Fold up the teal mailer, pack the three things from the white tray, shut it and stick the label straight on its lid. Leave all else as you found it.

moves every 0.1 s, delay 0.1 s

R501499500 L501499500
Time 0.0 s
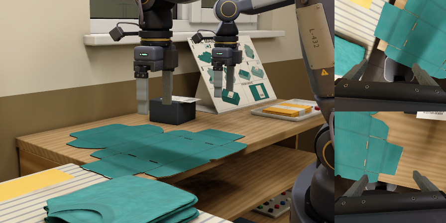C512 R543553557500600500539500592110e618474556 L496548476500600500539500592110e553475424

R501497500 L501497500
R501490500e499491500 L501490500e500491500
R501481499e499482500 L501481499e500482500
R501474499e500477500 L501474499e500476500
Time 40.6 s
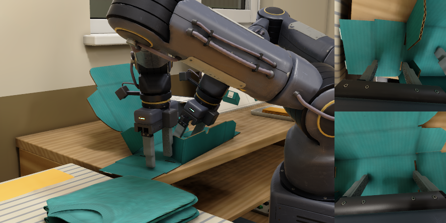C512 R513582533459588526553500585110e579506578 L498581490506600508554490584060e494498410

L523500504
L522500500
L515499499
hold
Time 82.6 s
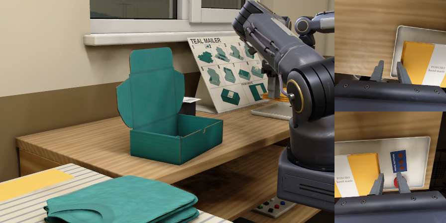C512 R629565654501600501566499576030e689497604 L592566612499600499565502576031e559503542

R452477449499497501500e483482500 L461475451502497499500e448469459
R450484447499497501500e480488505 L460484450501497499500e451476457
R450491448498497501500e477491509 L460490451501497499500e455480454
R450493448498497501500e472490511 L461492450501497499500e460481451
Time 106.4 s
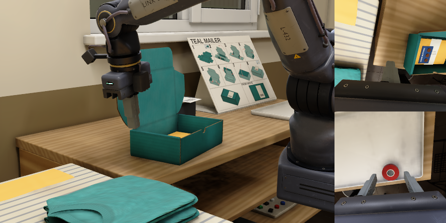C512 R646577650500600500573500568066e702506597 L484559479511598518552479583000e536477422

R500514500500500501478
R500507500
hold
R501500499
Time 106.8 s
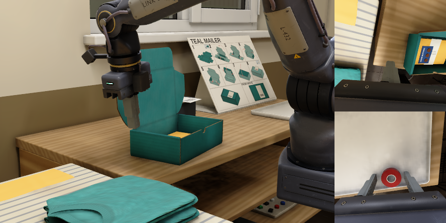C512 R646583650499600500574501567066e703509598 L484559479511598517552480583000e536477422

hold
hold
R501499499 L503497502
R501494499 L515486515499500501500
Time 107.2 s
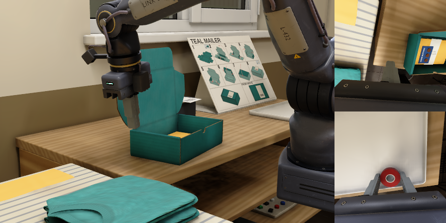C512 R646583650499600500574501567047e703509598 L484559479511598518552479583000e536477422

R500486500500500500496 L529476530
R501472500e498487495 L536476545498500501500e512480520
R501462499e498482492 L536485552498500501500e499490519
R501461492e499480488 L533492556498500501500
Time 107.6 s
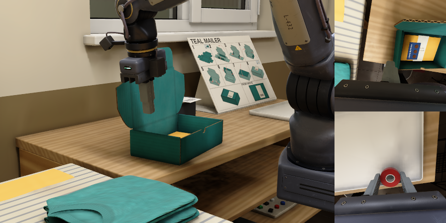C512 R646577650499600500574501567047e702506597 L494552490509598516552482583000e541470428

R502466486e501481485 L532495557498500501500
R503469483e503482483 L531497559
R503471483e503484484 L530498556499500501500
R501482489 L519499536
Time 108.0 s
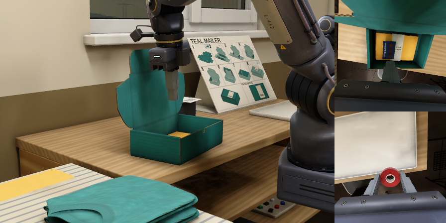C512 R647563646499600500574500567047e703498591 L507549514508599512553485584000e533471438

R501493495 L508499514500500500500
hold
hold
L500500499
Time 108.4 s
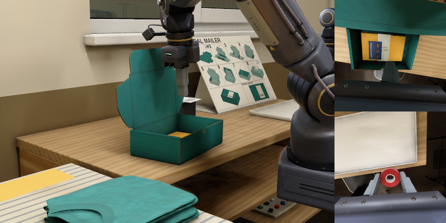C512 R647558643499600500574501567047e703496588 L512549523507599511553487584000e528472443

hold
hold
R501499498
hold
hold
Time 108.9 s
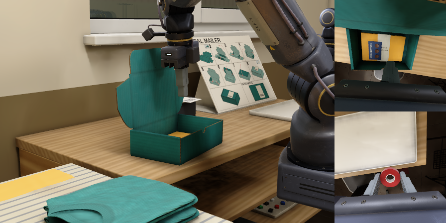C512 R647558643499600500574501567047e703496588 L512549524507599512553486584000e528472443

hold
B498503501
B492512504
B484525509
B475537514
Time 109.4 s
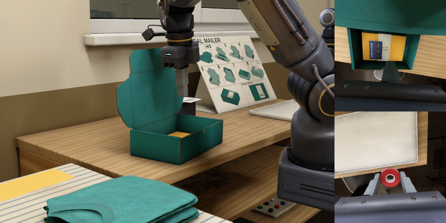C512 R647558642499600499574501568047e703496586 L512549522507599511553486584000e528472441

B470545517
R500499499501500500500 B467549518
B468549518
B471543516
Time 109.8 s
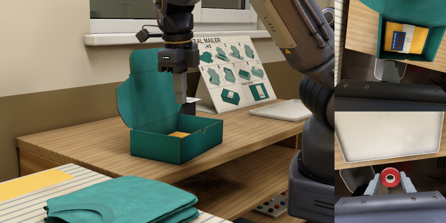C512 R639558621500600500570500571047e697496569 L510549495507599512549486586000e530472415

B477535514
B485523509
hold
hold
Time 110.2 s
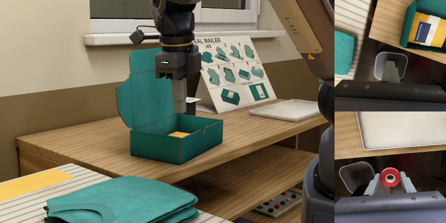C512 R633557603500600501567500574047e693496554 L509549472506599513545486588000e532472394

hold
hold
hold
R476495486500498500500
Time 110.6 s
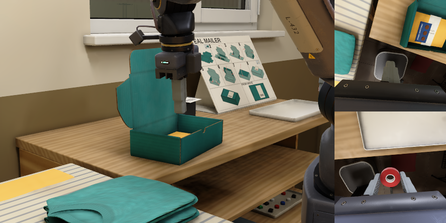C512 R633558604499600500567500574047e693496554 L509549473506599512545486588000e532472394

R451492475500496500500
R437492471500495500500e468487523
R436495472500496500500e463491527
R436497473500496500500e458493528
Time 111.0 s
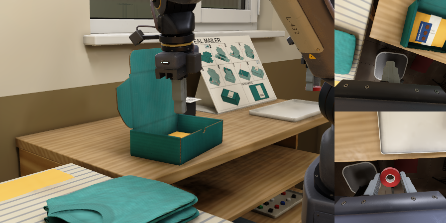C512 R616556596500600500564500577047e685492559 L509549472506599512545486588000e532472394

R437498472500495500500e454495527
R437499471500495501500e451498526
R436500470500495501500e446502526 L500498500502499499530
R437500469500496501500e443505524 L493492507514491495500
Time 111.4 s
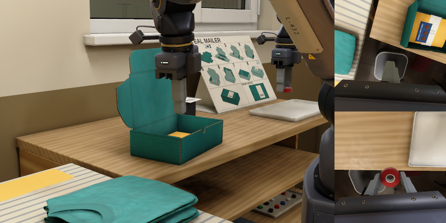C512 R590556585501600500559499581047e666489570 L509549472506599512545486588000e532472394

R439500468500496501500e441508520 L485486514526482490500
R440501465500496501500e438509515 L480482517532478486500
R441502464e436510510 L479480518534478483500
R442502462e436510504 L480480518533480480500
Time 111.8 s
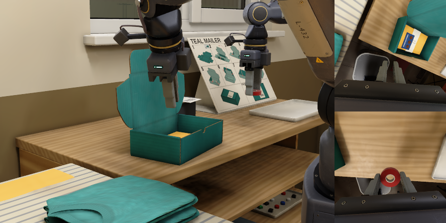C512 R564556572500600500555500584047e641492579 L504545478513589543523455586021e533475385

R444502460e436510498 L480480517530481477500
R445503456e435511492 L480480518522483470500
R448503454e438510486 L480481518514486463500
R450504450e438510480 L479482520508489458500
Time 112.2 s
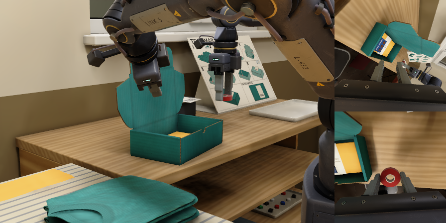C512 R540558556500600500554500584047e615496579 L495537485521559578480424562030e527490375

R456505450e444510477 L479483519506492458500
R466511458e454512479 L480484519504495458500
R475520467 L479485520502497457500
R486529481 L479488521501500458500e470533533
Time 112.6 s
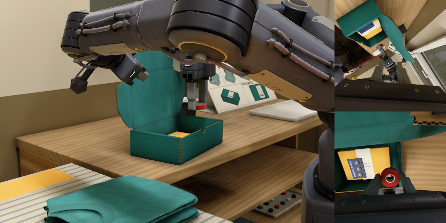C512 R521561536500600500554499584047e591500570 L485529493538532586431447550030e513502383

R495534491 L481490523500502459500e472534537
R500530498 L487494526499503464500e478530536
R502523500 L494497528498503472500
R502513500 L499499519499502485500
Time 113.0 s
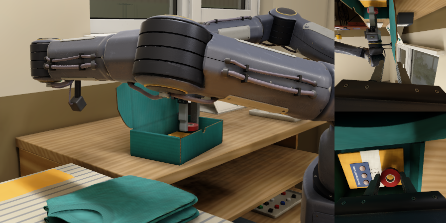C512 R517574531500600500554500584047e585507569 L477526503552506585415494552030e502515397

R501507500500499500512 L501499507500501495500
R501503500
R501501500500500500500
L501499500
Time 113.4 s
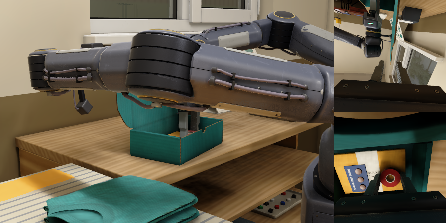C512 R517578531500600500553500585047e584508569 L477526507554500584416507554030e500518403

hold
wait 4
R501499501
L502498500
R501499501
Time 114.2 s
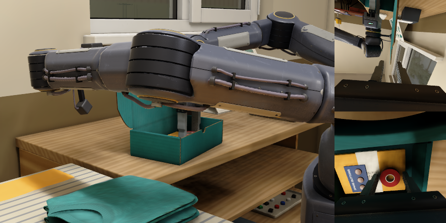C512 R517578531500600500554500584059e585508569 L477526507554500584416506554030e500518403

hold
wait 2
Le501494503
Le502488505
L502499501e502484508
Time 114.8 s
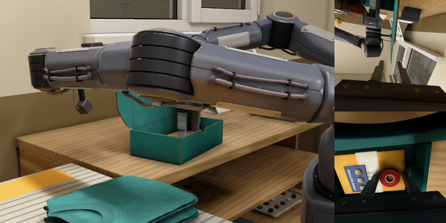C512 R517578531500600500554500584059e585508569 L477525507554500584416506554030e500517403

Le502486508
hold
hold
hold
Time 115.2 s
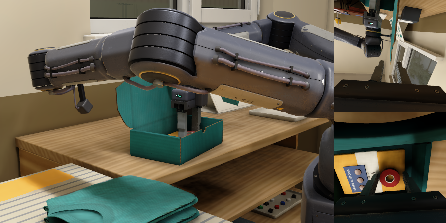C512 R517578531500600500554500584059e585508569 L477525508554500584416506554030e501512405

R501481500 L500499500
R503463502498500501460e508488501 L499498500500499500500
R510456510489500507460
R520464521479500513460 L503499502
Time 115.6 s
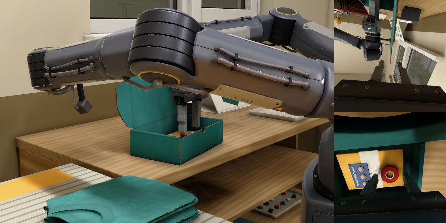C512 R517571532499600499554501584059e586505569 L476525508554500584416506554030e501512405

R527482532474500516500e573519545 L510500514499500499500
R527500535475499515500e570536540 L516501525499500498500
R518512524483499510460 L515501524
R507515510493500504467 L511500516
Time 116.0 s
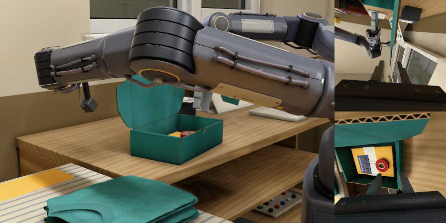C512 R526562543480593469549537579033e612511585 L479525513553500585416508553030e501511407

R501513499 L505499506
R500510498
R501508499
R501507500 L501500499499499500470
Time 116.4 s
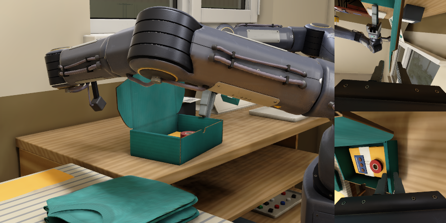C512 R528568545477590463548544576008e617516587 L482526517553500585416509553030e501511408

L501500500
L501499500500500500500
hold
hold
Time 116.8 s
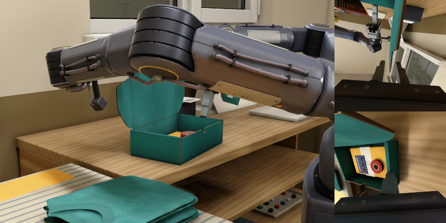C512 R527568545476589462547545576000e617517587 L482526517553500585415509552019e501511408

hold
L501499500500500501500
L502499499503500506500
R502508501 L504500498508499513500
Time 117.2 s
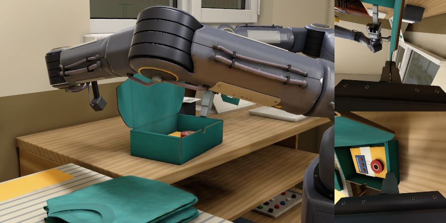C512 R527568545476589462547545576000e617517587 L482526517553500585416508553002e501511408

L507500496513499521500
L510501495518499529500
L512503494521499536500
L512506494524499540500e500516483
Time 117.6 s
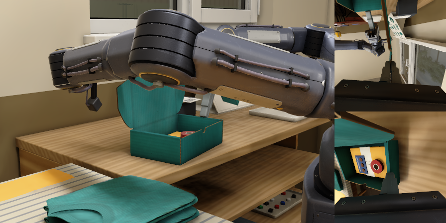C512 R527568545476589462547545576000e617517587 L485526515553500585418476552002e501512405

L511509494527499544500e499523483
L510511494528499545500e499524485
L509513496529499547500e499528487
L507515497529499548500e499531489
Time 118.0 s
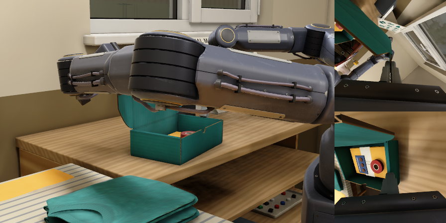C512 R527568545476589462547545576000e617517587 L489529512553500585449420532002e501520398

L504516498530499549500e498534494
L502516500530499549500e499535496
Re498502500 L499514501528499544500e499533500
L498512502526499540500e500532502
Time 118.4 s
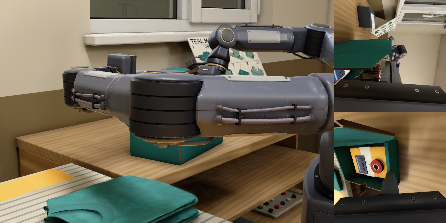C512 R527568545476589462547545576000e617517587 L491536511554500584513401492002e501532395

L497508503520499532500e500525504
L497506502516499525500e500519504
L499502502510499514500
L500500500503499503524
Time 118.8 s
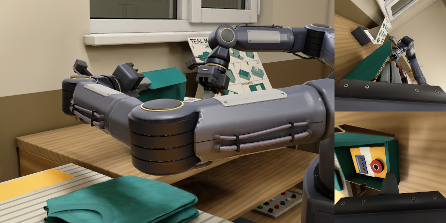C512 R527568545476589462547545576000e617517587 L490540512553501585556425465002e500542396

L502496499494499489500
R501505502 L503493498487499477500
R497492504 L500491494484500472500
R493476507501499500534e492492496 L496492488484500473500
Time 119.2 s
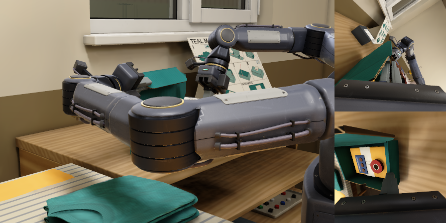C512 R527568545476589462547545576000e617517587 L490539511553500585547417471010e501540395

R495461507503491504500e494490496 L490491479485500475500
R502459509505482507500 L488492474487500482508
R503459511507470511500 L488491477490502507500
R501462513508462514500e490498497 L491491484493505533500
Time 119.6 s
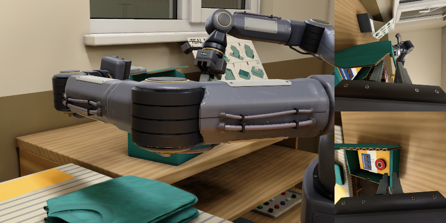C512 R526555548477590463535544583016e616513586 L486536504553501585515402491034e502532391

R497462517509457516500e484502496 L491490488494510546500
R493466520509456517500e478501494 L489492489493514547500
R487473522508457517500e473502492 L487496492493518544500
R481479525508456517500e467502488 L485499495493522543500
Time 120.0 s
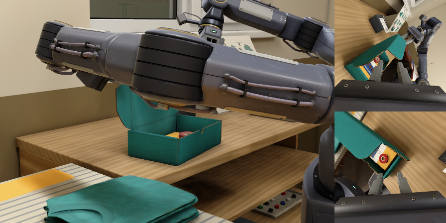C512 R524540555480590461475534591034e610512584 L482532498552538576563423495034e503515395

R477492526508455517500e465501485 L484504498492526542500
R476503524507458517500e468498484 L484507501490528539500
R485506515505473511500 L486509504488531536500
R495502506 L489510506488532532500
